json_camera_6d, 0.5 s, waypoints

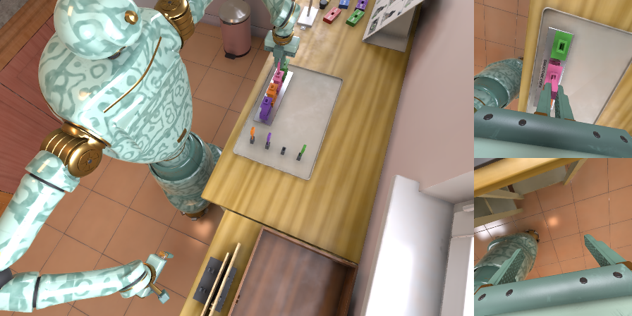R -261 391 838, 7 36 93, -44 85 -30, 110. L 160 -355 927, 8 35 93, 92 33 -21, 9. Base. Camera 1696, -7 -36 -93
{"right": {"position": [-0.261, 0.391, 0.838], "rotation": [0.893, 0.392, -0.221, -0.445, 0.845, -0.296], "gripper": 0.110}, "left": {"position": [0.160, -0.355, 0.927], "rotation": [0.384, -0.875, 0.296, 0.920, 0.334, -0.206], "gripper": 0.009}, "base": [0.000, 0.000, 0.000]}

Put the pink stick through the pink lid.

{"right": {"position": [-0.261, 0.390, 0.838], "rotation": [0.893, 0.392, -0.221, -0.445, 0.845, -0.297], "gripper": 0.110}, "left": {"position": [0.162, -0.344, 0.957], "rotation": [0.384, -0.875, 0.296, 0.920, 0.334, -0.206], "gripper": 0.006}, "base": [0.000, 0.000, 0.000]}
